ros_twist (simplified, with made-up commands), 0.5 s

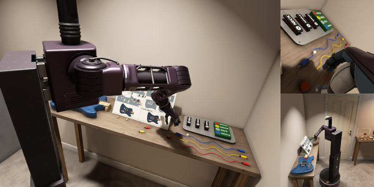R 534 -72 109, 0 0 -100, 77 -64 0, 33, tips 12 17 105, 20 62 105, 5 62 105, -8 34 56, -18 32 50. Base. Camera -42 -600 657, 49 75 -44, 85 -52 7

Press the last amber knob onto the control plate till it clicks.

twist: {linear: {x: -0.001, y: 0.001, z: -0.109}, angular: {x: 0.00, y: 0.00, z: 0.00}}
gripper: {position: 0.033}
thumb: {thumb_x: 0.000, thumb_y: 0.000, thumb_z: 0.000}
index: {index_x: 0.000, index_y: 0.000, index_z: 0.000}
middle: {middle_x: 0.000, middle_y: 0.000, middle_z: 0.000}
ring: {ring_x: 0.000, ring_y: 0.000, ring_z: 0.000}
little: {little_x: 0.000, little_y: 0.000, little_z: 0.000}
cmd_vel: {linear: {x: 0.000, y: 0.000}, angular: {z: 0.000}}
